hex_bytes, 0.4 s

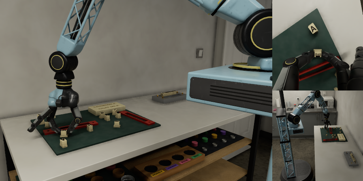R -288 352 841, -5 100 0, -100 -5 -6, 18, tips 0 -21 176, 30 121 160, 0 21 178, -30 122 159. Base. Camera 395, 0 21 98, 100 -2 0

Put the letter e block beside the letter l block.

7C17E3634800800800FA880080F7F78007808688007F480480078685C800800800
